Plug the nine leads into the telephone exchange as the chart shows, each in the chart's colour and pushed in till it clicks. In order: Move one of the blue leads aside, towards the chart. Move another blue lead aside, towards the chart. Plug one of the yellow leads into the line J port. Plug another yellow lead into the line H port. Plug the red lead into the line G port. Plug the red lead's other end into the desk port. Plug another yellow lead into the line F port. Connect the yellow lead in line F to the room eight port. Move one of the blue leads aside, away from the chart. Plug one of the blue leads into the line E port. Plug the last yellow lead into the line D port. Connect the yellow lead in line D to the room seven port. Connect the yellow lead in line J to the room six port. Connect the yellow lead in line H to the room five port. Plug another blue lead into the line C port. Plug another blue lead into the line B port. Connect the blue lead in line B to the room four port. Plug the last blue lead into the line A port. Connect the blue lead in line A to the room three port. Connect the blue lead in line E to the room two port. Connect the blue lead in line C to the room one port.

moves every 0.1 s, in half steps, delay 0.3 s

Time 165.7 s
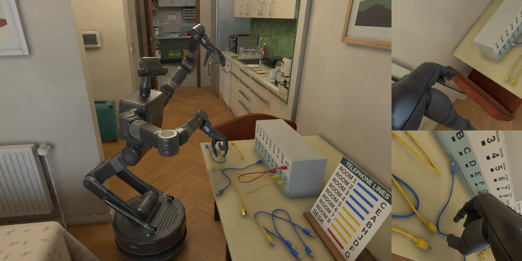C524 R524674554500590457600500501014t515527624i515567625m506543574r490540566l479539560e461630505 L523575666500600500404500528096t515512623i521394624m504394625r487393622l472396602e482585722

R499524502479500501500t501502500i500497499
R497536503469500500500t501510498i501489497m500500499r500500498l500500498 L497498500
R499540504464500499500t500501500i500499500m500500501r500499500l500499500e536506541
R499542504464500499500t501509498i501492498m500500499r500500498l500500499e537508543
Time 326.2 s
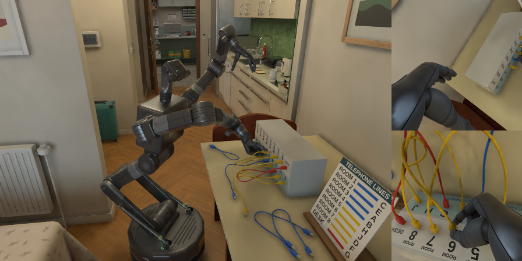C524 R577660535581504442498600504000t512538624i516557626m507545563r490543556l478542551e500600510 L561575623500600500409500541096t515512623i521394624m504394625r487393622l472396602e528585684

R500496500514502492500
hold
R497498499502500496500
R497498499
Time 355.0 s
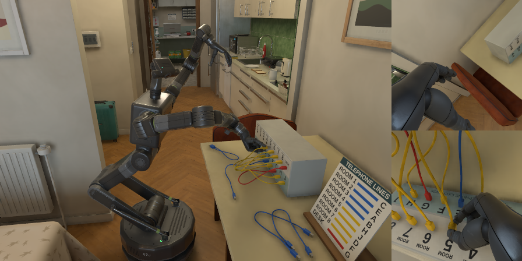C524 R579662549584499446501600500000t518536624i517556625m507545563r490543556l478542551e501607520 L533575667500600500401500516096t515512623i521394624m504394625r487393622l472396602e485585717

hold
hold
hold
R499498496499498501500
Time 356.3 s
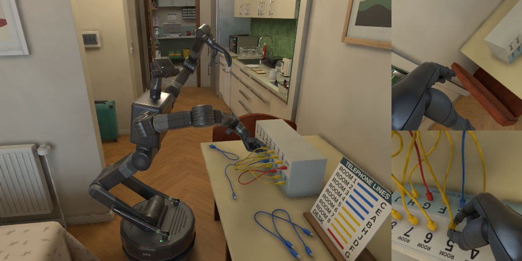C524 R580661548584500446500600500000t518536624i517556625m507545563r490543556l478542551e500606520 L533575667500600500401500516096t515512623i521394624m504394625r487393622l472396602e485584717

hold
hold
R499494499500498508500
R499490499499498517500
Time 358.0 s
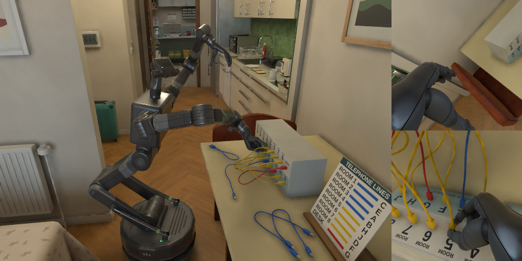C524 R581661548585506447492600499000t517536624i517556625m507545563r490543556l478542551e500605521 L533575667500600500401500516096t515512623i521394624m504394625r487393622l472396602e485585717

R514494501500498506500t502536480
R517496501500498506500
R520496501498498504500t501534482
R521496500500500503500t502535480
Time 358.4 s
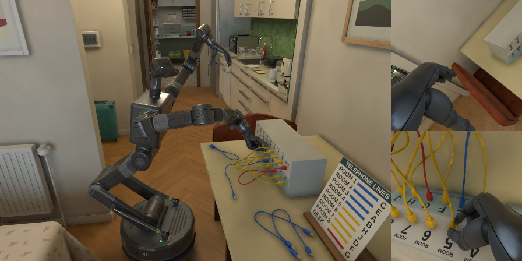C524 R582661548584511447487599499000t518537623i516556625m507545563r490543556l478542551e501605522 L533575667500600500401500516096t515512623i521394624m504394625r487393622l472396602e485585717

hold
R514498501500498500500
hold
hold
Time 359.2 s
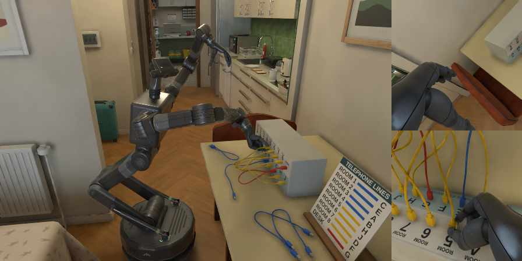C524 R583660548583514447482598498000t519539623i516558625m507545563r490543556l478542551e502606524 L532575667500600500401500516096t515512623i521394624m504394625r487393622l472396602e485585717

R494496500t501500499i500502500
Rt501499499
R496498498t500499499i500501499
Rt499495500i499505499m500500502r500499501l500499501
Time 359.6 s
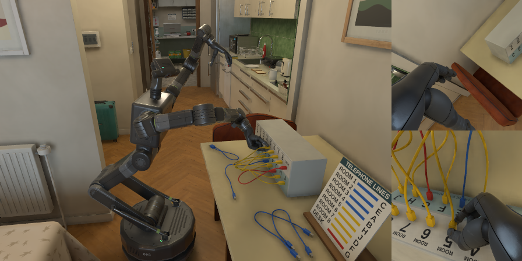C524 R583660548584513447483598498001t519536623i516560626m507545563r490543556l478542551e501605522 L533575667500600500401500516096t515512623i521394624m504394625r487393622l472396602e485585718

Rt498492501i499507499m500498504r500500503l501497503
Rt497493501m500499507r500499504l501497504
Rt497496501i499502500m500500504r500497505l501499505
Rt498498501i500500501m500500503r500498506l500500504
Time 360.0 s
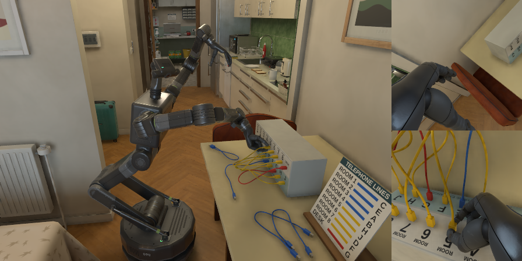C524 R582660548584513447483598498004t519534623i516562625m507545563r490543556l478542551e501605522 L533575667500600500401500516096t515512623i521394624m504394625r487393622l472396602e485584718

Rm499500502l500500502
R494498500r500501503l500500502
R484496506m500500502r500500502
R470492514m500500502l500500502e496486501
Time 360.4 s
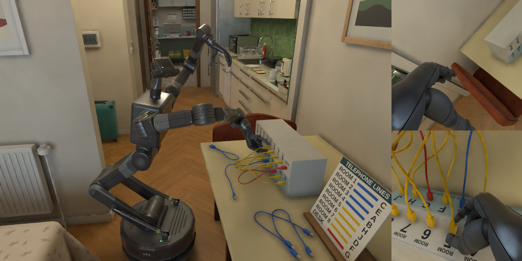C524 R582660548584513447483599498013t516527624i515568625m507543569r490540562l479539556e501605522 L533575667500600500401500516096t515512623i521394624m504394625r487393622l472396602e485584717

R444486518500494500500m500500502e487472485
R421480517500486500500m500500502l501500501e473466470
R409476504500478500500m500500502
R403474491500472500500m500501502
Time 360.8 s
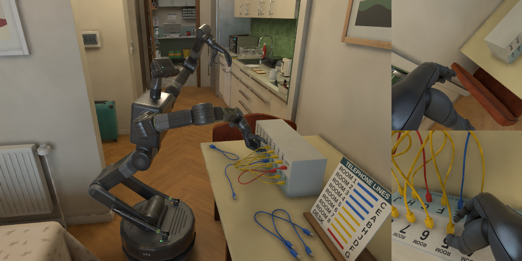C524 R578660550584513448483599498014t515527624i515567626m506543572r490540566l478539559e499602521 L533575667500600500401500516096t515512623i521394624m504394625r487393622l472396602e485585717

R402472484500468500500
R405472484500466500500
R421476488500472500500
R440482490500478500500
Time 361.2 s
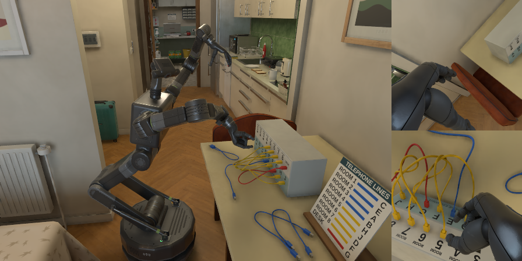C524 R559655552592513464484598495014t515527624i515567626m506543574r490540566l479539559e488596507 L533575667500600500401500516096t515512623i521394624m504394625r487393622l472396602e485585717

R466488496500488500500
hold
hold
hold
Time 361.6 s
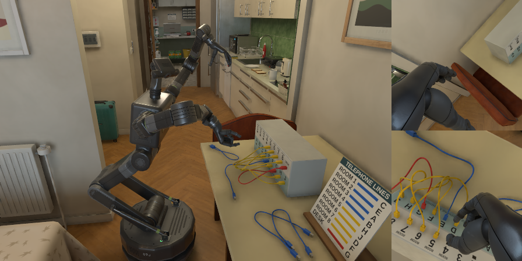C524 R545651550597513481485599492014t515527624i515567626m506544574r490540566l479539559e479594497 L533575667500600500401500516096t515512623i521394624m504394625r487393622l472396602e485585717

B500500501
B502500508
B504500520
B507501535
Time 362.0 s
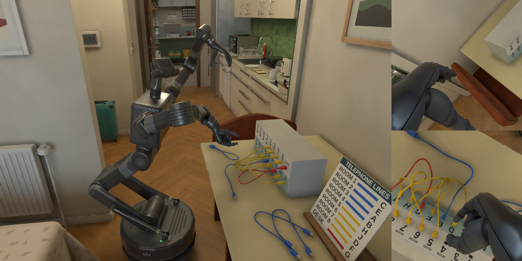C524 R544650550598513483485599492014t515527624i515567626m506544574r490540566l479539559e478594496 L533575667500600500401500516096t515512623i521394624m504394625r487393622l472396602e485585717

B510501548
B513501560
B514501568
B515502572
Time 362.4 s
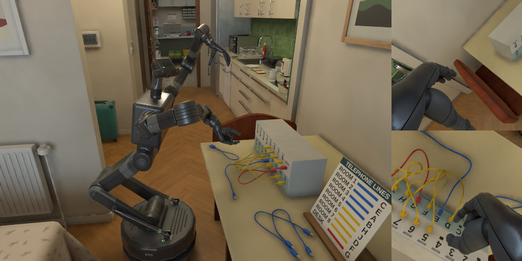C524 R548650557598513488486599491014t515527624i515567626m506544574r490540566l479539559e485594499 L531575672500600500401500510096t515512623i521394624m504394625r487393622l472396602e481585721

B515502572
B515502572
R497498499 B514502568
B512501559
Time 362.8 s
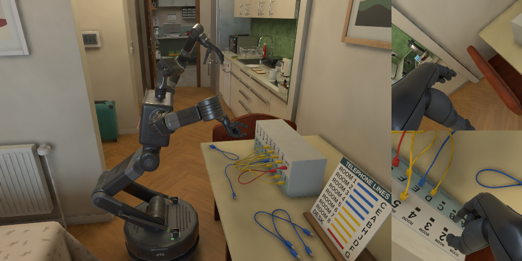C524 R562650582599513507487598488014t515527624i515567626m506544574r490540566l479539559e512594514 L523575692500600500400500491096t515512623i521394624m504394625r487393622l472396602e464585730

B510501549
B507501537
B505500523
hold
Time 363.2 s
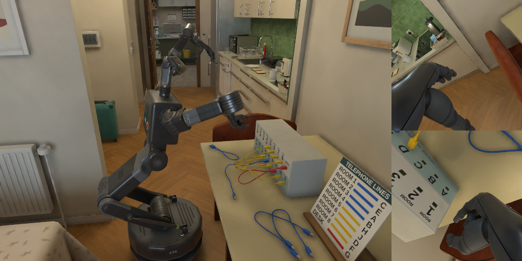C524 R571650614595513529490598485014t515527624i515567626m506544574r490540566l479539559e539594537 L508575713500600500405500469096t515512623i521394624m504394625r487393622l472396602e441585736

hold
hold
hold
hold
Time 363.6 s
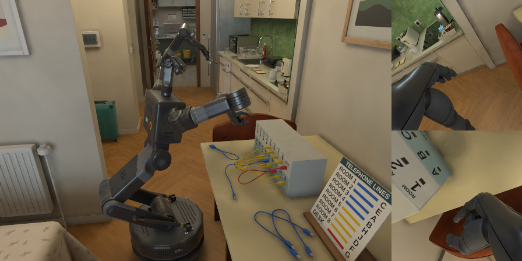C524 R572650622593513534491598485014t515527624i515567626m506544574r490540566l479539559e543594542 L504575717500600500407500463096t515512623i521394624m504394625r487393622l472396602e437585737

hold
hold
hold
R495498497498500502500
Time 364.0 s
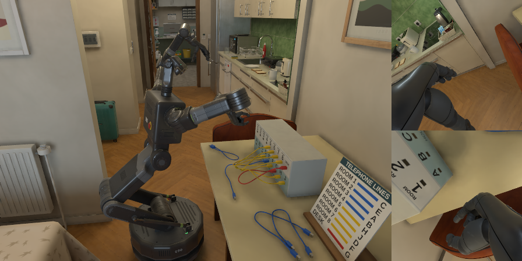C524 R572650622593513534491599485014t515527624i515567626m506544574r490540566l479539559e543594542 L504575717500600500407500464096t515512623i521394624m504394625r487393622l472396602e437585736

R483502495492502512500
R466504493485502526500
R447502491480502541500
R434500489476500552500
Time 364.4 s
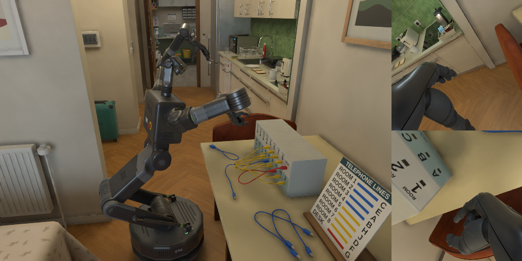C524 R571651621593515534490598484014t515527624i515567626m506544574r490540566l479539559e543594542 L504575717500600500407500464096t515512623i521394624m504394625r487393622l472396602e437585736

R430498488475496558500
R430498488478492560500 L500498498
R432500488482490561500
R434506487484488562500e511518502
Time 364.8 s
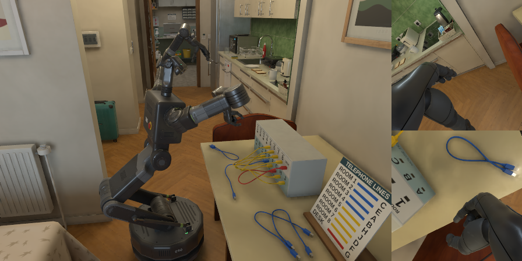C524 R557653619579554528455583467014t515527624i515567626m506544574r490540566l479539559e541590544 L504575717500600500407500464096t515512623i521394624m504394625r487393622l472396602e437585736

R436514487491486563500e514530499
R436524489495484564500e518540496
R438536488499484564500
R440546488503484563500
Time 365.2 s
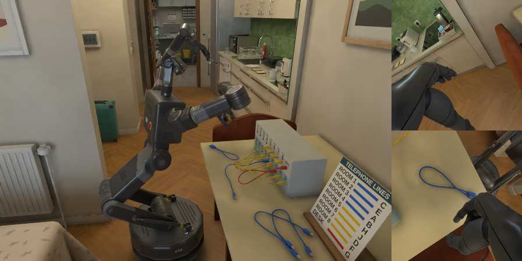C524 R544655617550583525430556455014t515527624i515567626m506544574r490540566l479539559e542593544 L504575717500600500407500464096t515512623i521394624m504394625r487393622l472396602e437585737

R444556487506484560500
R449560488509486555500e518576486
R459552490509490543500e510558490
R474534493508494527500
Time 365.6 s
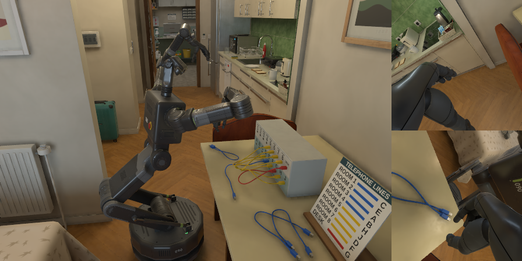C524 R527666615498595530418516445014t515527624i515567626m506544574r490540566l479539559e548608542 L504575717500600500407500464096t515512623i521394624m504394625r487393622l472396602e437585736

R487516497505496513500
hold
hold
hold
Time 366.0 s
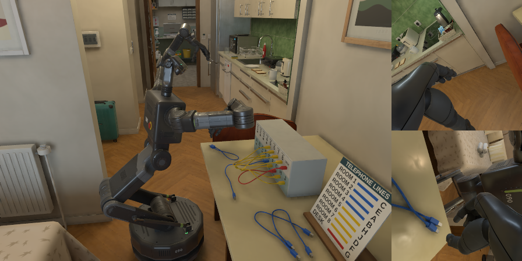C524 R520673614475591534419500441014t515527624i515567626m506544574r490540566l479539559e549617540 L504575717500600500407500464096t515512623i521394624m504394625r487393622l472396602e437584736

hold
R499498504 B499499498
R500498510500498500500 B498498495
R502498518500496500500 B496496492
R503498524500496500500 B495494489
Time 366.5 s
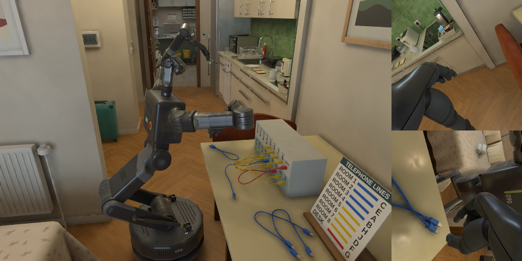C524 R520674614474590534420500440014t515527624i515567626m506544574r490540566l479539559e550618540 L504575717500600500407500464096t515512623i521394624m504394625r487393622l472396602e437585737

R505498532500494498500 B494493486
R507498537500494500500 B493492484
R507500544500492500500e511498553 B491491481
R506500546502492500500e509492560 B490490480
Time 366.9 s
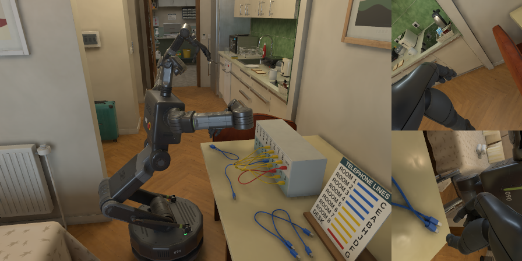C524 R520674614474591534420500440014t515527624i515567626m506544574r490540566l479539559e549618541 L506576714500600500406500466096t515512623i521394624m504394625r487393622l472396602e439585735

R505498550502492499500e508496560 B490490478
R507496552500492500500 B490490478
R508498552500490500500 B490489477
R509500552500490500500 B490489478
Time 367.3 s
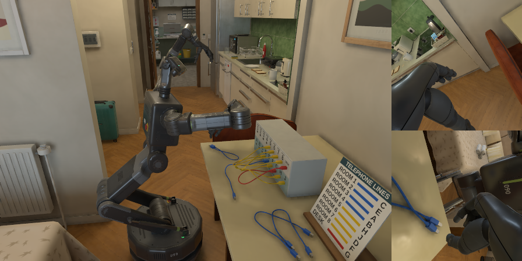C524 R520674614474591534420500440014t515527624i515567626m506544574r490540566l479539559e545617541 L509576705500600500404500471096t515512623i521394624m504394625r487393622l472396602e444585729

R508498548502492499500 B490490479
R506498545501492497500e502498557 B491490480
R504498544501492497500e500498551 B492491481
R504498537500494500500e500500548 B493492484
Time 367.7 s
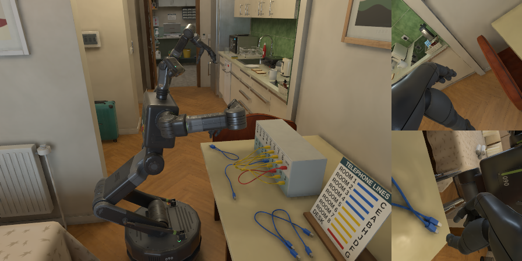C524 R520674614474591533420499440014t515527624i515567626m506544574r490540566l479539559e540619542 L513575694500600500403500477096t515512623i521394624m504394625r487393622l472396602e449584723

R504498531500496500500 B493494487
R504498524500496500500 B495495489
R501498517 B496496492
R501498508502498499500 B498498495
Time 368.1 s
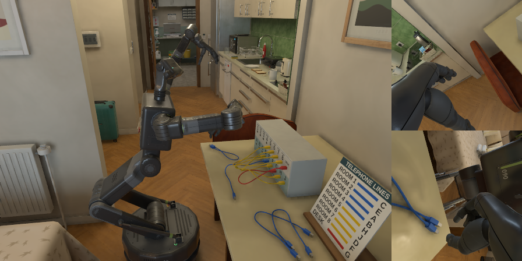C524 R520674614474591534420500440014t515527624i515567626m506544574r490540566l479539559e535619543 L515575685500600500401500483096t515512623i521394624m504394625r487393622l472396602e454585717

hold
hold
hold
hold
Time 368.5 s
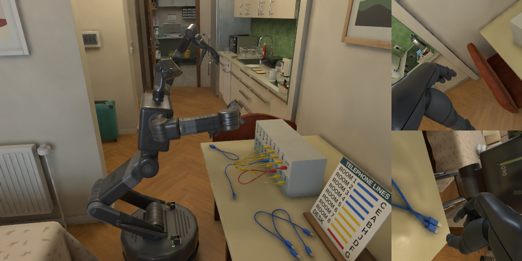C524 R520674614474591534420500440014t515527624i515567626m506544574r490540566l479539559e532620543 L516575680500600500401500485096t515512623i521394624m504394625r487393622l472396602e455585715

hold
R492510493499500507500t500501500i500497500
R485524487499502516500t500503499i500496499
R481536482499502522500t500510498i501490497m500500498r500500498l500500499
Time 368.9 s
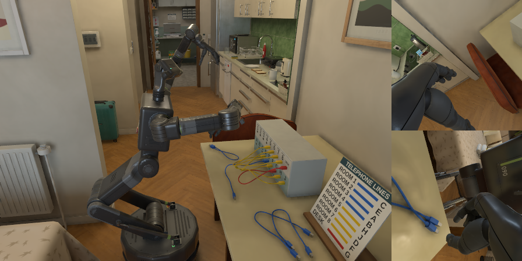C524 R520674614474591534420500440014t515527624i515567626m506544574r490540566l479539559e532619543 L516576681500600500401500485096t515512623i521394624m504394625r487393622l472396602e455585715

R480538481500502524500t500502500i500497499m500500499r500500501l500499500 L499498498
R484538483500502520500t500505499i501494499m500500499r500500499l500500499e501560488
R486536489500502513500t500508497i501491497m500500497r500500497l500500497
R493528494t499497501i499504501m500500501r500500501l500500501
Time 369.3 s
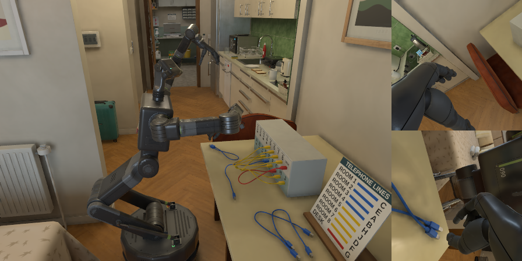C524 R517679612466588534420491441008t516530624i516562625m506544574r490540566l479539559e533625541 L516575681500600500401500486096t515512623i521394624m504394625r487393622l472396602e455585715

R499516498501500502500r500500502
R501508502r500500502l500500502
R503504503t501495501
R506504504t502494501
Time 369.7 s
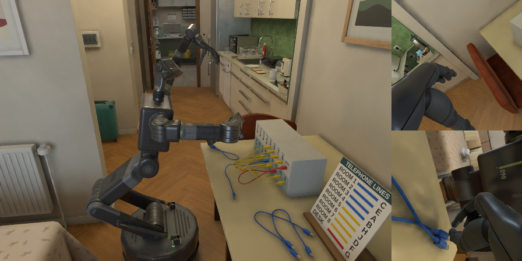C524 R514686610457584534421483442000t515537622i517555623m506544572r490540564l479539557e533635540 L516575681500600500401500486096t515512623i521394624m504394625r487393622l472396602e455585715

R509504505
R511506506506504499500t504493502
R514508507515508500500t505497501
R516508506520510500500t504497501
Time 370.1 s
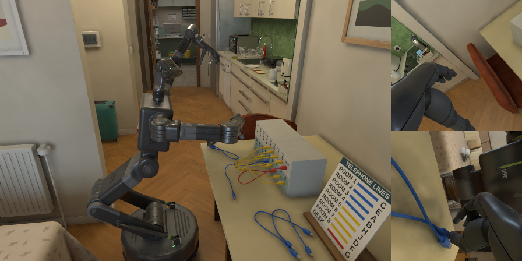C524 R515687611457583535421483442006t512533623i515563625m506544574r490540566l478539559e532636541 L516575681500600500401500486096t515512623i521394624m504394625r487393622l472396602e455585715

R516506506520512500500t501501500
R516506506520512500500t499502500
R517506508521510502500e493534479
R517506508522510501500t499501500e493538479
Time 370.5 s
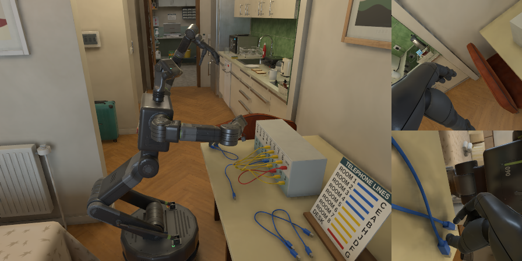C524 R519689613458580544418488444012t516527625i515564625m506544574r490540566l478539559e532639539 L516575681500600500401500485096t515512623i521394624m504394625r487393622l472396602e455585715

R516506506520510500500e491536480
R513504505517510499500e492532484
R511504504513508500500e493526490
Re496516495
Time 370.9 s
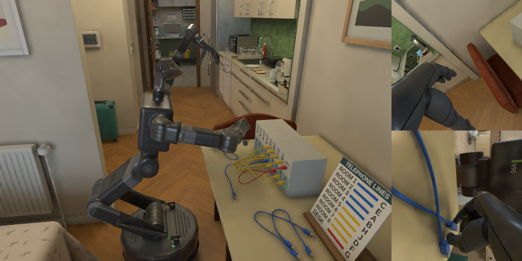C524 R523690616463571560413497450010t515529625i515564625m506544574r490540566l478539559e531647532 L516575681500600500401500486096t515512623i521394624m504394625r487393622l472396602e455585715

hold
R499498498
Rt500503500i500498500
Rt500506500i500496500
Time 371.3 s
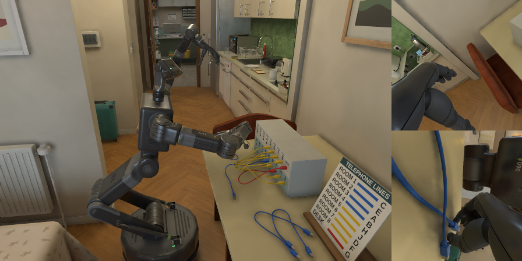C524 R525691617465566567411500454009t515530625i515564625m506544574r490540566l478539559e530650531 L516575681500600500401500486096t515512623i521394624m504394625r487393622l472396602e455585715

hold
Rt500505500i500496500
Rt500505500i500496500
Rt501504499i501496499
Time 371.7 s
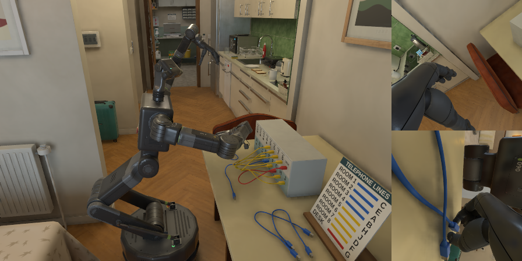C524 R525691617465566567411500454006t515532625i515562625m506544574r490540566l478539559e530650531 L516575681500600500401500485096t515512623i521394624m504394625r487393622l472396602e455585715

Rt502514495i503487495m500500498r500501498l501500498
Rt503523490i504478490m500500497r500500497
Rt503526488i504475488m500500497r500500497l501500497
Rm500500497r500500497
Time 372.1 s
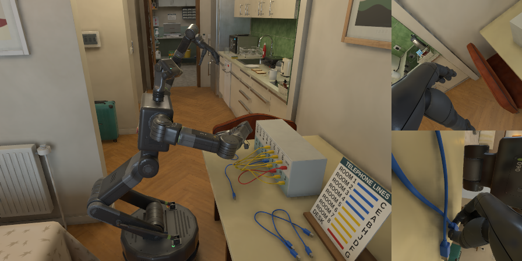C524 R525691617465566567411500454001t515536625i516560626m506544574r490540566l478539559e530650531 L516575681500600500401500486096t515512623i521394624m504394625r487393622l472396602e455585715

Rm500500497r500500497l501500497
Ri504475488m500500497r500500497
Rm500500497r500500497l500500498
Rm500500497r500500497l500500498
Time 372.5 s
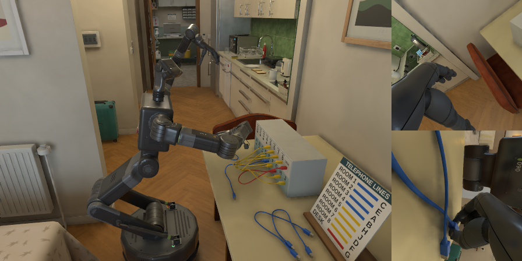C524 R525691617465566567411500454000t515538624i517559625m506544571r490540563l479539556e530650531 L516575681500600500401500486096t515512623i521394624m504394625r487393622l472396602e455585715

hold
Rt503519493i504481492m500500498
R497496499t501506498i501493498m500500501r500500501
R497492499t500499500i499500500l500500501
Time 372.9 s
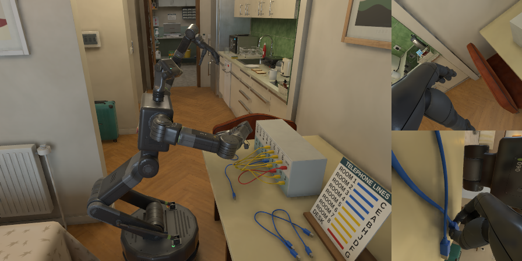C524 R525691617465566567411500454000t515538624i516558625m507544566r491540559l479539553e530650531 L516575681500600500401500486096t515512623i521394624m504394625r487393622l472396602e455585715

R499484498t500499500i498501500
R499472498499500498500t500499500i499502500
R497456499488500492500t500498500i500502500
R496442502474500486500t500496499i500504499e514438520
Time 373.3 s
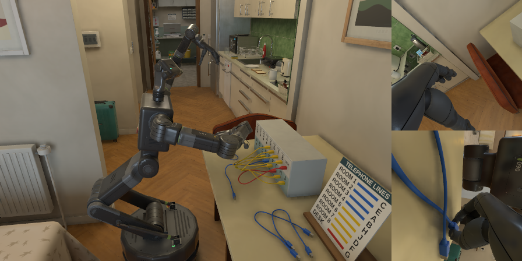C524 R525690617465566567411500454001t515536624i516560625m507544567r491540559l479539553e530650531 L516575681500600500401500486096t515512623i521394624m504394625r487393622l472396602e455585715

R495438504462500480500e515420537
R495446504457500478500t500496500i499502500m500500502r500500502l500500502e510422546
R496460502465500481500
R498472501477500489500m500500502
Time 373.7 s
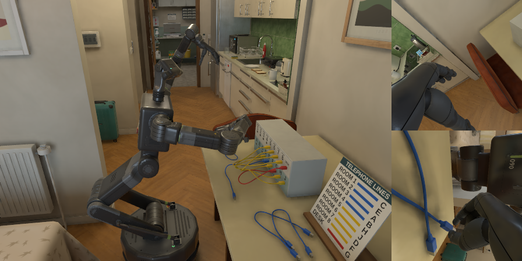C524 R525682617469574560411500454005t515534624i516562625m507544567r491540559l479539554e531643533 L516575681500600500401500486096t515512623i521394624m504394625r487393622l472396602e455585715

R497486499489500494500m500500502r500500502l500500502
Rt501499501
Rm499500502r500500502l500500502
Rm499500502r499500502l500500502
